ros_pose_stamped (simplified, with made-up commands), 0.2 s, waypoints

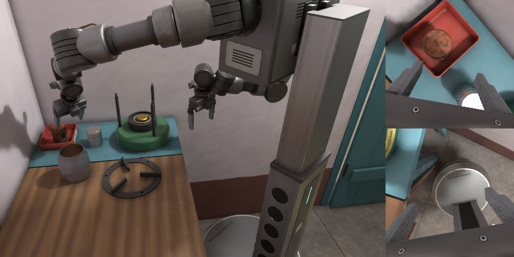R 310 44 95, 0 0 -100, 0 -100 0, 110. L 647 456 122, 43 1 -90, 1 -100 -1, 85. Base. Camera -421 845 756, 59 -60 -54, -71 -71 2
right_pose: {position: {x: 0.3104, y: 0.0443, z: 0.0954}, orientation: {x: 1.000, y: 0.000, z: 0.000, w: 0.000}}
right_gripper: {position: 0.1100}
left_pose: {position: {x: 0.6473, y: 0.4555, z: 0.1220}, orientation: {x: -0.975, y: -0.006, z: -0.221, w: 0.004}}
left_gripper: {position: 0.0848}
base: {forward: 0.0000, left: 0.0000, turn_left: 0.000}

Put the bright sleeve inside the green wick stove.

right_pose: {position: {x: 0.3106, y: 0.0443, z: 0.0956}, orientation: {x: 1.000, y: 0.000, z: 0.000, w: 0.000}}
left_pose: {position: {x: 0.6235, y: 0.4253, z: 0.1275}, orientation: {x: -0.992, y: 0.008, z: -0.129, w: 0.002}}
